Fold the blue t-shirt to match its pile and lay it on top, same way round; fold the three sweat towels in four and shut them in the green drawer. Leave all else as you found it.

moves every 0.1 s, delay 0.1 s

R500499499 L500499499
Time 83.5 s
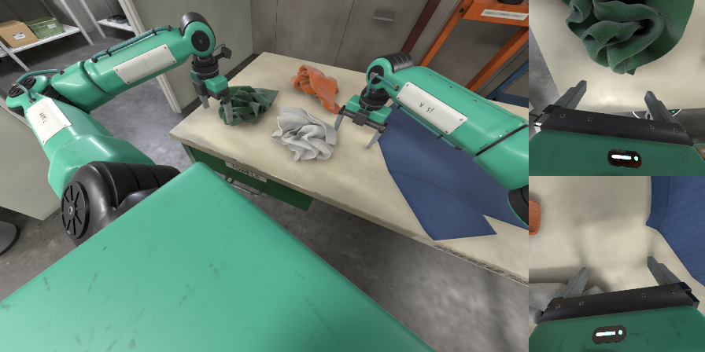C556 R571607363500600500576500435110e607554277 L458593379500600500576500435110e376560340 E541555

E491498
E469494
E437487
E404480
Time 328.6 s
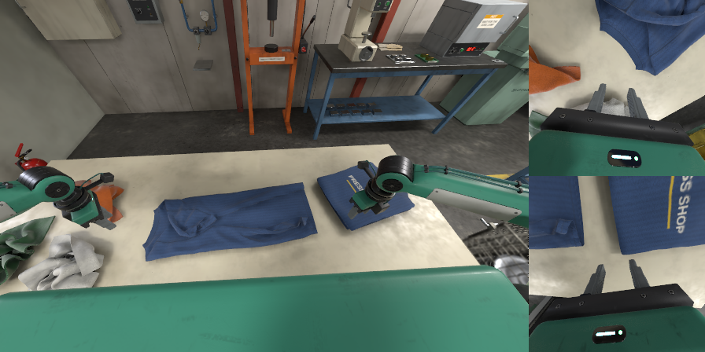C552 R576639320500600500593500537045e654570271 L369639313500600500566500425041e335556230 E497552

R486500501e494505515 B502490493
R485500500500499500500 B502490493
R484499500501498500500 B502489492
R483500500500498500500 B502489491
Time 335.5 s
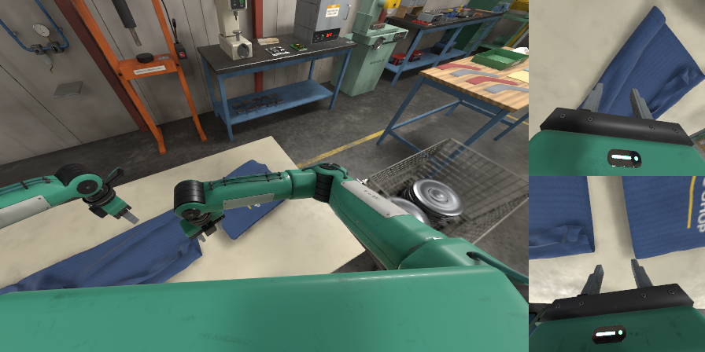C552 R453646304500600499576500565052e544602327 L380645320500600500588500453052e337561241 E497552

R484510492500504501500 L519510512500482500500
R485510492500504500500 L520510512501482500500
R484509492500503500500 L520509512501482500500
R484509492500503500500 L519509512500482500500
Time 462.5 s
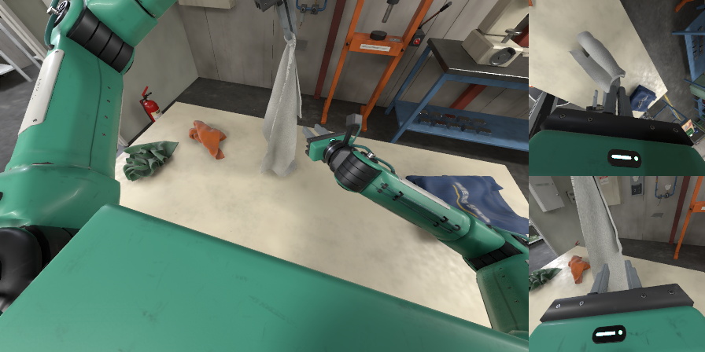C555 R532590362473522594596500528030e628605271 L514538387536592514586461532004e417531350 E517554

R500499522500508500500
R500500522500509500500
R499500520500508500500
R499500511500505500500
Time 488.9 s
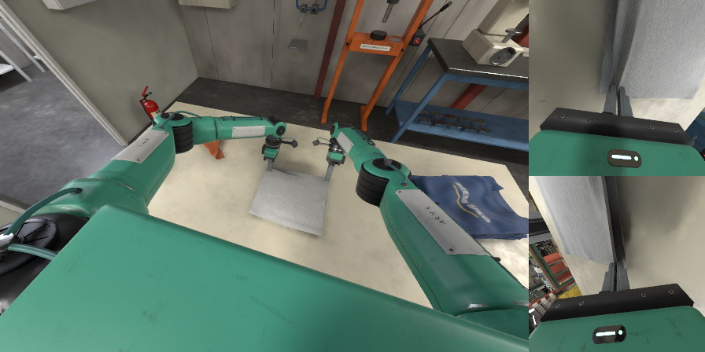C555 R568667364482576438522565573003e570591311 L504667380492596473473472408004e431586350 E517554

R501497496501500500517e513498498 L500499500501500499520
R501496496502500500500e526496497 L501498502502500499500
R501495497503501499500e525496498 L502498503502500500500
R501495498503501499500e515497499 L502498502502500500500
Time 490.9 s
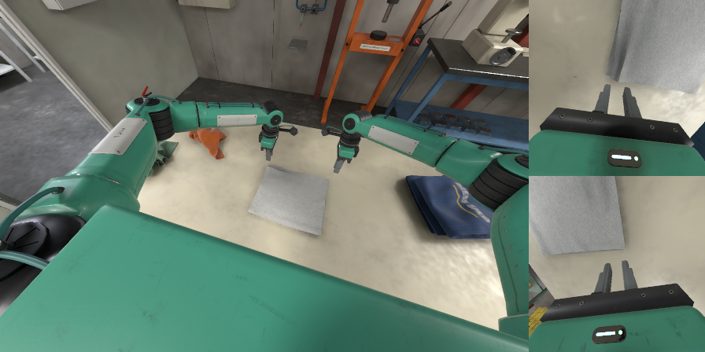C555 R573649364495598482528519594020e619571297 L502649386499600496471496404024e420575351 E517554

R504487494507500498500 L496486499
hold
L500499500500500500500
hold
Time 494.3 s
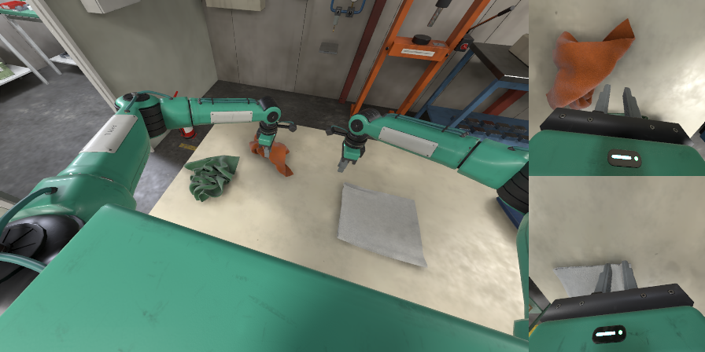C555 R575645363497599490529510595020e626566292 L501644385500600500471500404024e416572351 E517554

hold
hold
hold
hold
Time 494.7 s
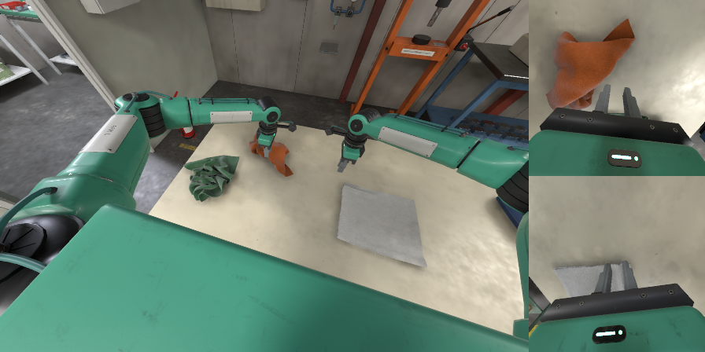C555 R575645363497599490529510595020e626566292 L501644385500600500471500404024e416572350 E517554

R489500502501495500520 L486491495501496498506
R478501505502491500500 L472484491502492496500
R472501506503490500500 L465481491503491495500
R474501507503489499500 L466481491502491496500
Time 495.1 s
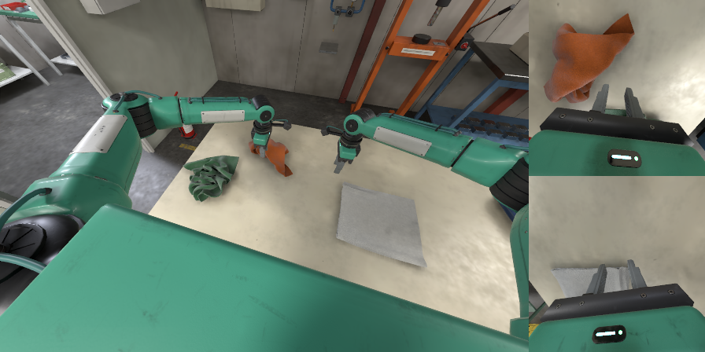C555 R570645364498600491522509597040e622567294 L495641384503600502477502403030e407571348 E517554

R475501507503489499500 L467481490502490496500
R476501506503489500500 L469482490502491496500
R476502506503489500500e483501512 L468482491502491496500e465490481
R476501506503490500500e482501512 L468482491502491496500
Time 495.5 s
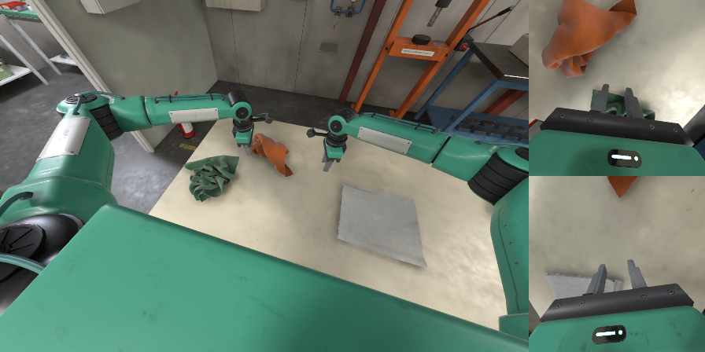C555 R559646367500600495505505600040e616568299 L480633380509599507491507401030e390568341 E517554

R475501507503490500500e481502512 L467482490502491495500
R476502506503489500500e482502511 L469481490502491495500
R477505506503488501500 L470480487501489495500
R479510507503488501500 L473479485499487493500
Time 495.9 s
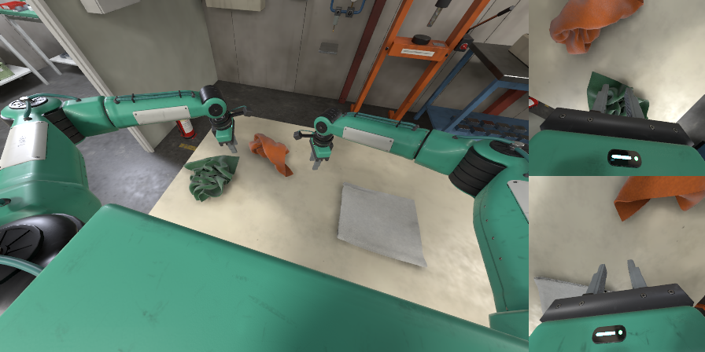C555 R548647371500600499489501599040e609568304 L466626376515598512506511401030e374563330 E517554

R480513506502487501500 L475479484499486492500
R480513506502487501500 L475479483499486492500
R480514506503487501500 L474479483498486492500
R480514506503487500500 L474478483498486491500
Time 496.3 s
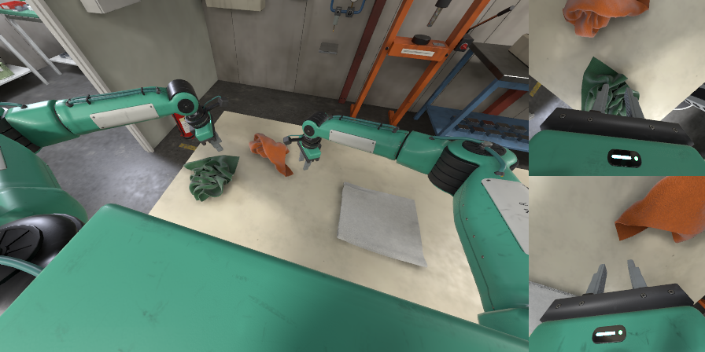C555 R539652374498600502470497595040e602572307 L454617369524596515528508404030e360560315 E517554

R480513507503487500500 L475478483499486491500
R482512506502488501500 L477480484499487492500
R489507503502493501500 L486488490499492496500
L496495496
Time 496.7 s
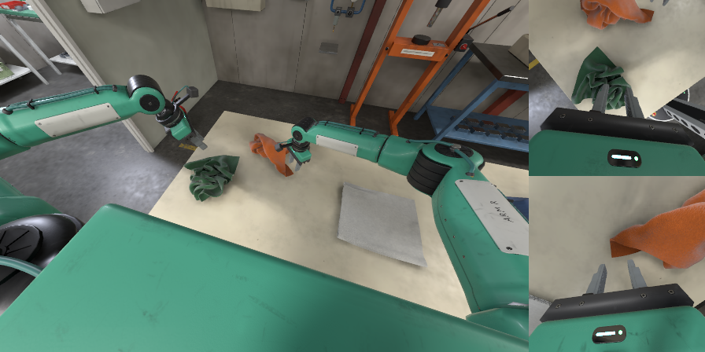C555 R530659378497600505452494587040e594577310 L443608362533592519548501412030e349556297 E517554

L502499499500500500500
hold
hold
R499515499e491508501
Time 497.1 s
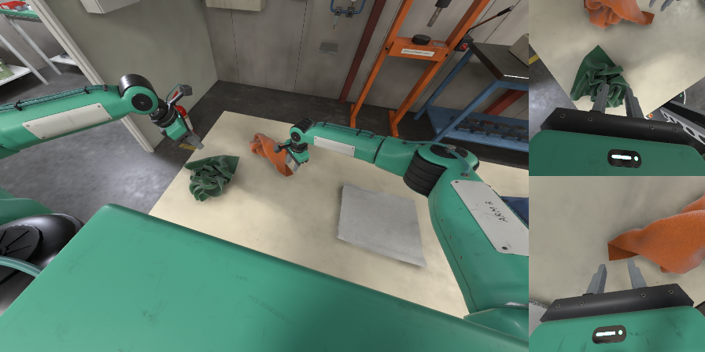C555 R529659378496600506450493586040e593577310 L442607362534592520550500414030e348556295 E517554

R499530501e485516501
R499523501
hold
hold
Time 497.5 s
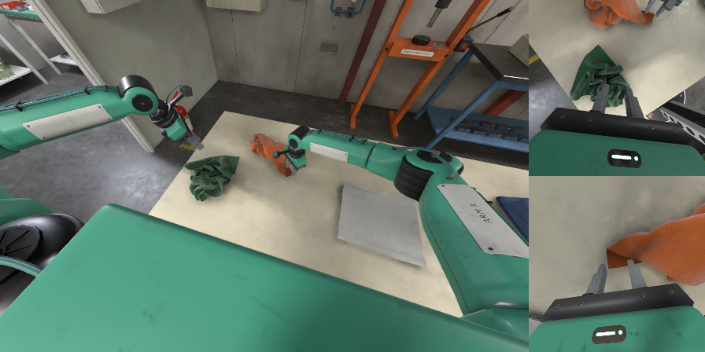C555 R528668378497600506450493586040e590582310 L442607362534592520550500414030e348556295 E517554

R501498498
R501499498500500500500
R501501499
R500504499
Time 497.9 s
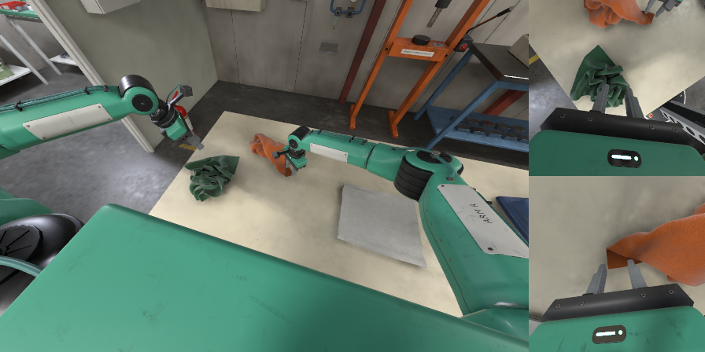C555 R528668378497600506450493586040e590582310 L442607362534592520550500414030e348556295 E517554

R500504499
R500504499
R499504499
R499504498
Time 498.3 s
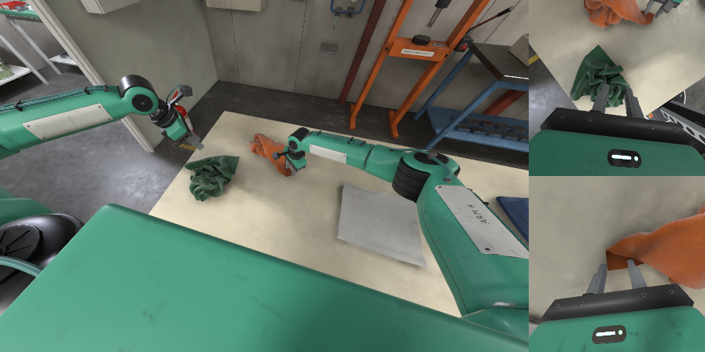C555 R528670379496600506450493587040e589583310 L442607362534592520550500414030e348556295 E517554

R500502499
hold
hold
hold
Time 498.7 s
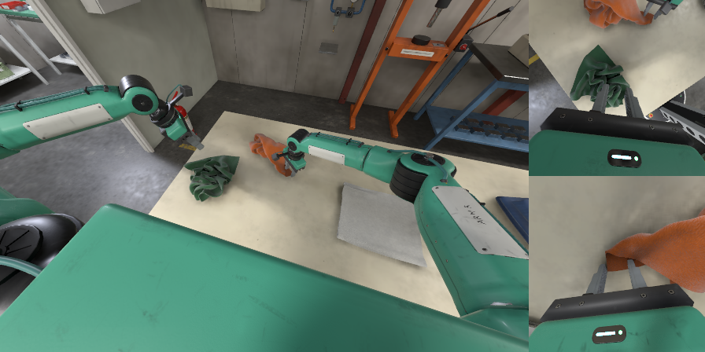C555 R528672379497600506450493586040e588584310 L442607362534592520550500414030e348556295 E517554

R501500499500500500497
R501500499500500500508
R500500499500500500497
hold
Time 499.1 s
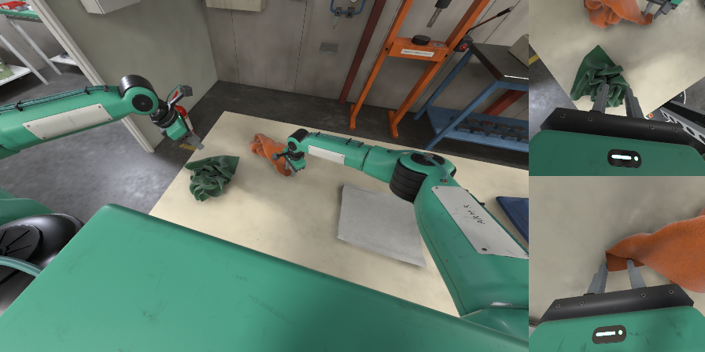C555 R528672379497600506450493586038e588584310 L442607362534592520550500414030e348556295 E517554

R501500499500500500497
hold
R500500498501500500497
hold
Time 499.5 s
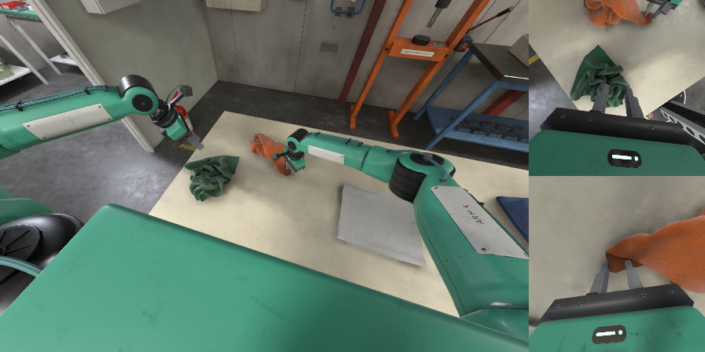C555 R528672379497600506450493586028e588584310 L442607362534592520550500414030e348556296 E517554

R501500499500500501497
hold
R501500499500500500497
hold
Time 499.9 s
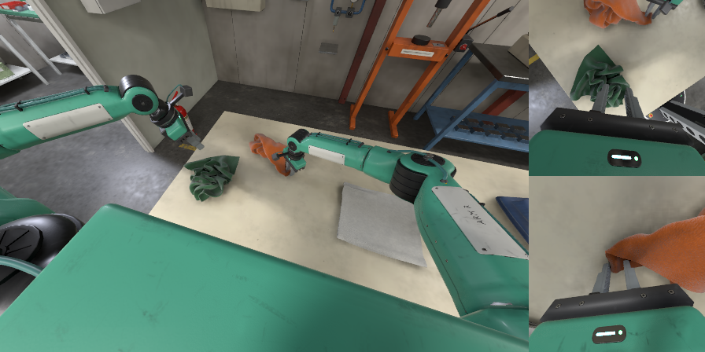C555 R528672379496600506450493586022e588584310 L442607362534592520550500414030e348556296 E517554

R501500499500500500497
hold
R501500499500500500497
hold
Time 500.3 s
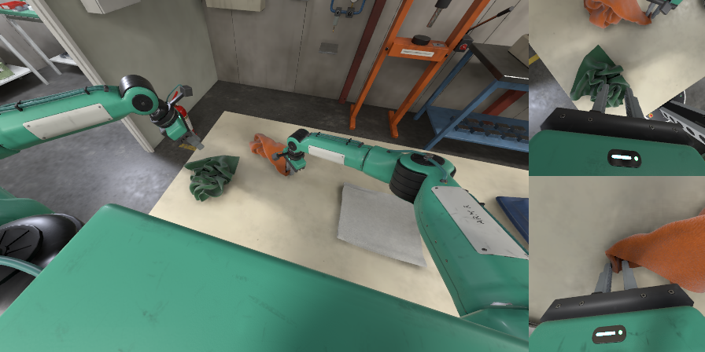C555 R528672379496600506450493586017e588584310 L442607362534592520550500414030e348556295 E517554

R500500498500500500497
hold
R501500499500500500497
hold
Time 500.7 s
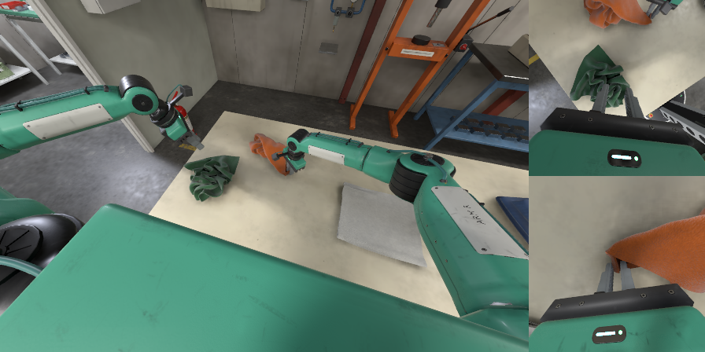C555 R528672379497600506450493586011e588584310 L442607362534592520550500414030e348556295 E517554

R501500498500500500497
hold
R500500499500500500497
hold
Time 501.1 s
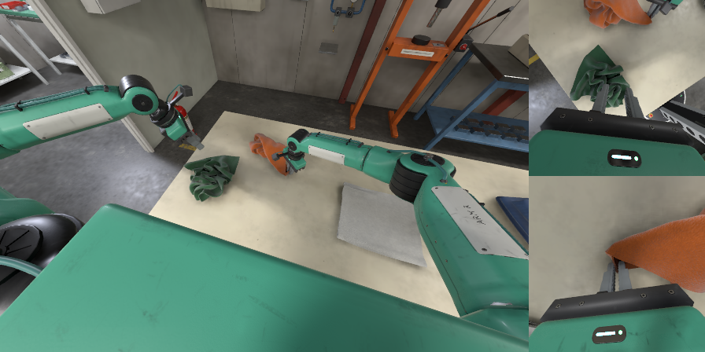C555 R528672379497600506450493586005e588584310 L442607362534592520550500414030e348556295 E517554

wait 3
R500500499500500500508
R500500500
hold
R500500500
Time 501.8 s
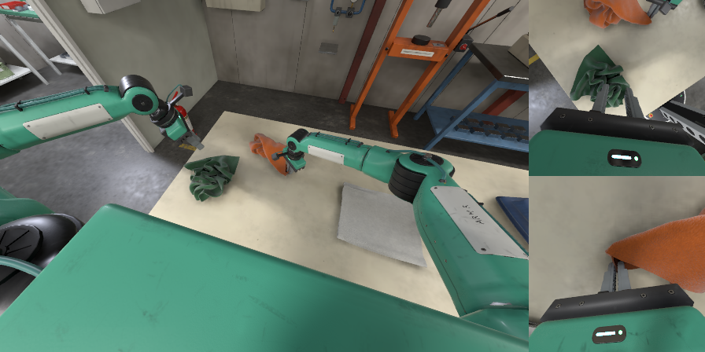C555 R528672379497600506450493586005e588584310 L442607362534592520550500414030e348556296 E517554

R500500500
R500500500
R500500501
hold
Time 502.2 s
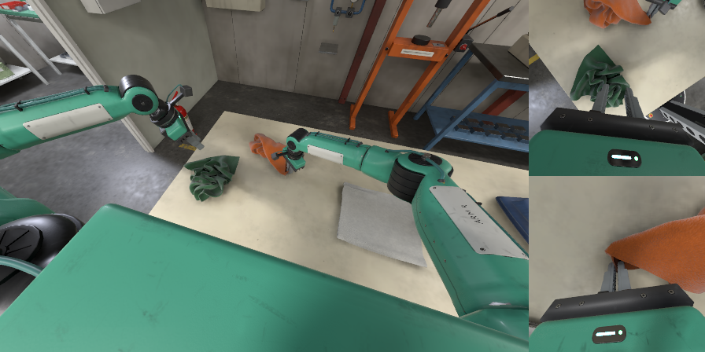C555 R527672379497600506450493586005e587584310 L442607362534592520550500414030e348556296 E517554

R500500500
R500500500
R500500500
R499500500
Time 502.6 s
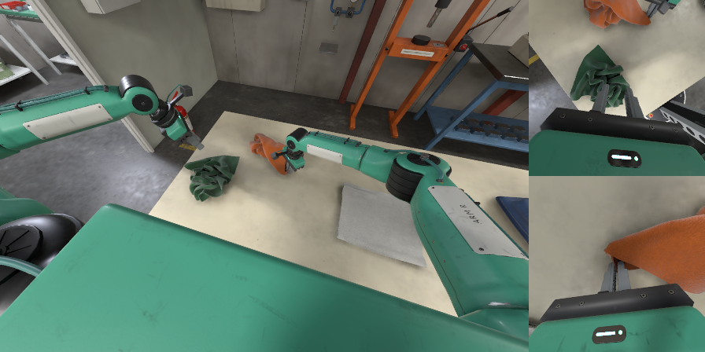C555 R527672380497600506450493586005e586584310 L442607362534592520550500414030e348556296 E517554

R499500501
hold
R500500500
R500500500
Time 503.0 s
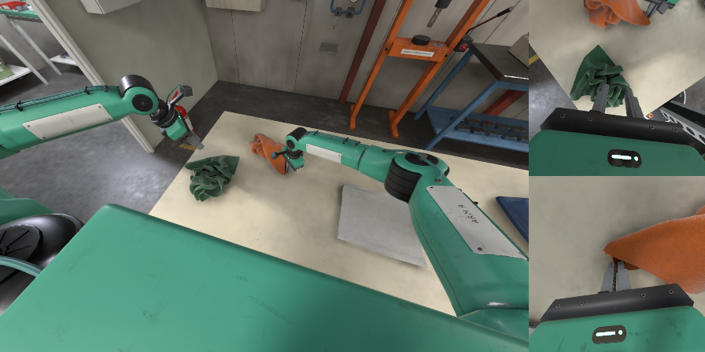C555 R527672381497600506450493586005e586584311 L442607362534592520550500414030e348556296 E517554

R499500501
hold
R500500500
R500500500
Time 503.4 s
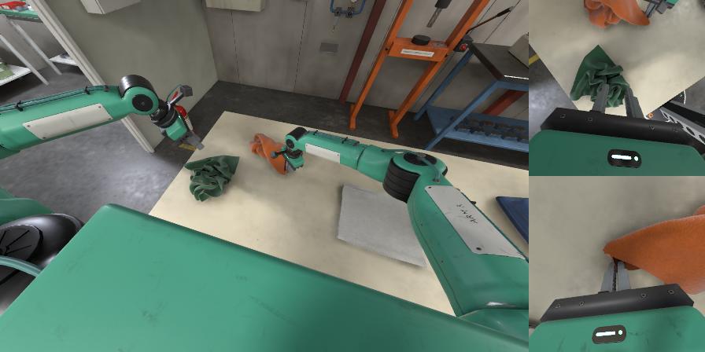C555 R526672381497600506450493586005e585584311 L442607362534592520550500414030e348556296 E517554

hold
R500499500
hold
hold
hold
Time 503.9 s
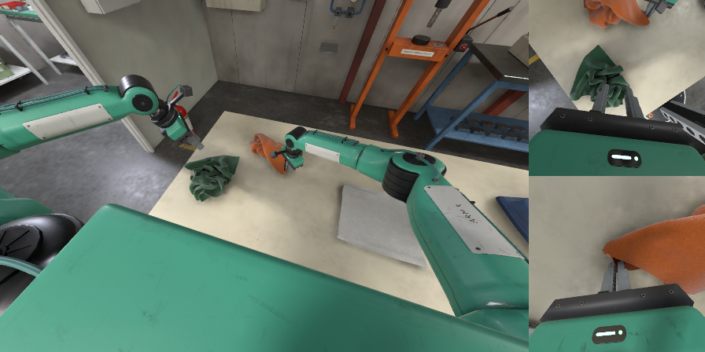C555 R526672382497600506450493586005e584585311 L442607362534592520550500414030e348556295 E517554

R500500499501500500504
hold
hold
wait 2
R500484500498500499492
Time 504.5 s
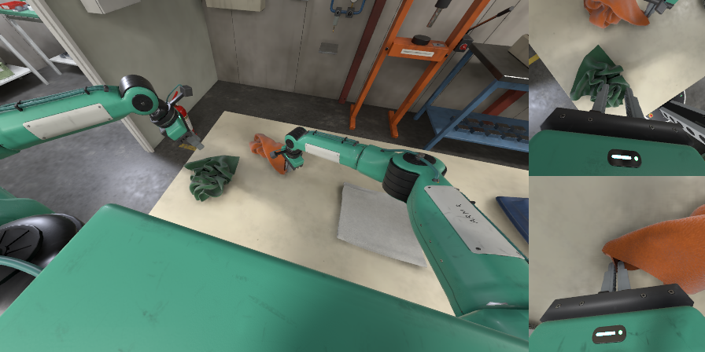C555 R526672382497600507450493586005e585584311 L442607362534592520550500414030e348556295 E517554

R500469502496500498500
R499463503496501498500e493479508
R499464502497501498500e494479507
R499463502499503499500e498481505
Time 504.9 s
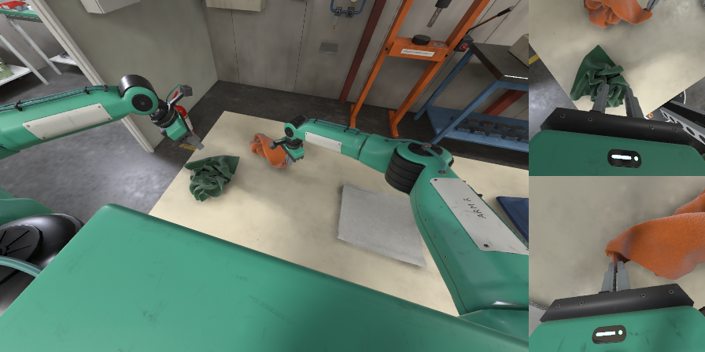C555 R526659383499600502451498587004e584578313 L442607362534592520550500414030e348556295 E517554

R499463503500505501500e501483503
R499464503501506501500e503481502
R499463503502506501500e503482502
R499463503502507501500e503483501
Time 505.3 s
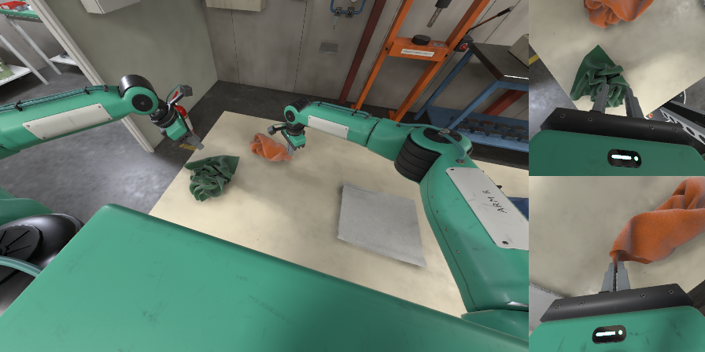C555 R525643385499600503457497590004e585569314 L442607362534592520550500414030e348556295 E517554

R499463503502507501500e502482501
R499464503502506500500
R499464502502506500500
R499463502502507501500
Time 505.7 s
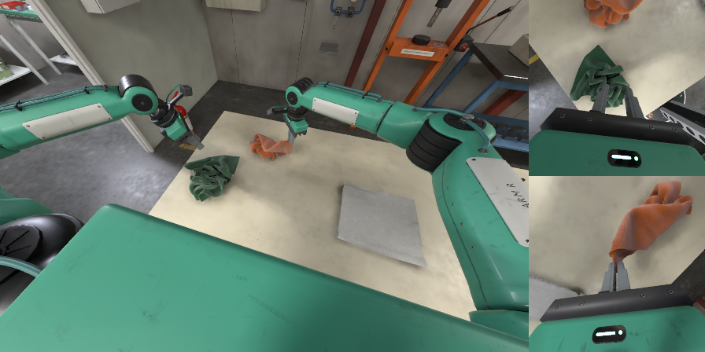C555 R524627387499600506466494594004e587561314 L442607362534592520550500414030e348556295 E517554

R499463503502507501500
R500464502502506501500e499482500
R501464501502507502500e500479500
R504465498503509503500e506482498
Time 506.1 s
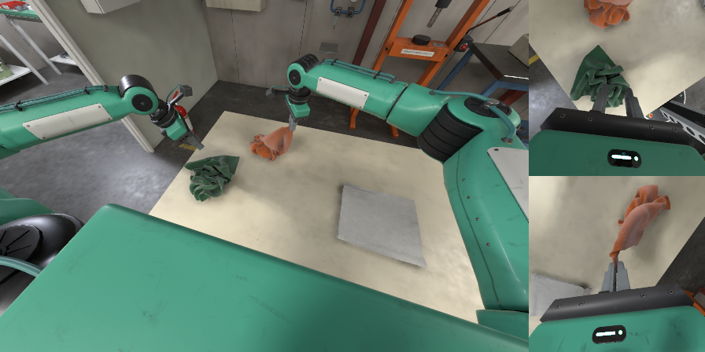C555 R524612388498600509475490596004e588553314 L442607362534592520550500414030e348556295 E517554

R507465494504510503500
R509465492504510504500
R509464493503511504500
R508464493503511504500
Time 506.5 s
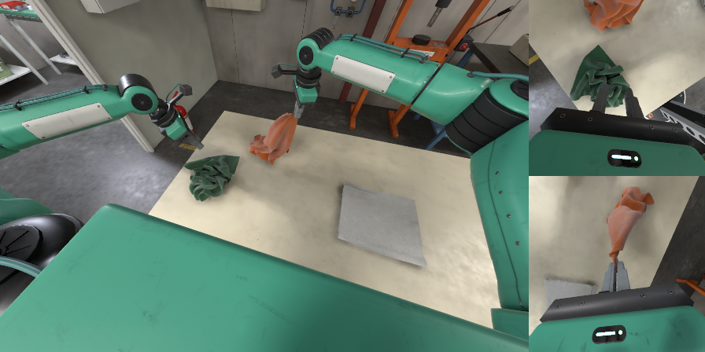C555 R526596387495599515491484598004e594545312 L442607362534592520550500414030e348556295 E517554

R508465493503511504500 L500499499
R509465492503511504500e512483492
R509465492504510504500e511481492
R509465492504510504500
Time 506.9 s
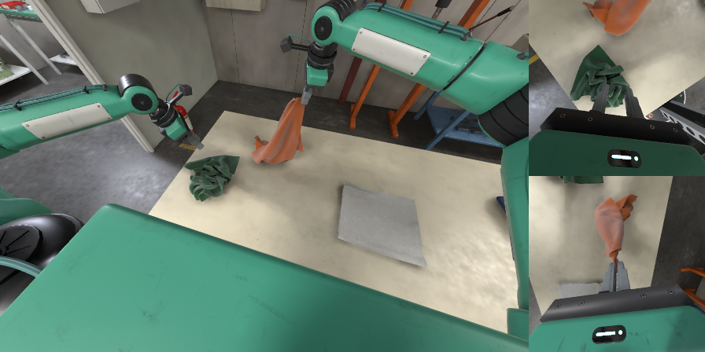C555 R530581384492597521509479597004e601538308 L442607362534592520550500414030e348556295 E517554

R509465493503511504500
R509465493503511504500
R508465493504510504500
R508464493504510504500
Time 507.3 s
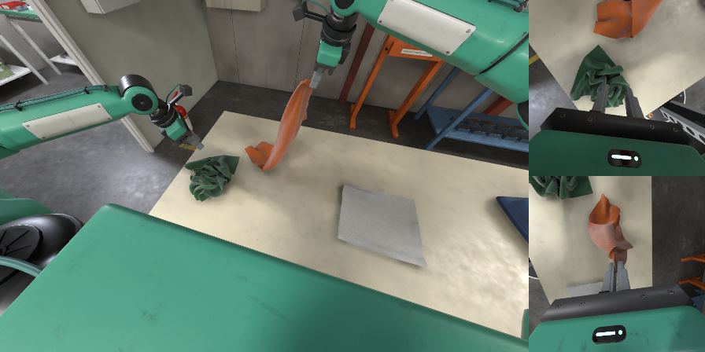C555 R534566382490596528525475594004e606531304 L442607362534592520550500414030e348556295 E517554

R509465492503511504500e506483491
R510467492502512505500e506484491
R509469493501512506500e506487491
R509470494501511507500
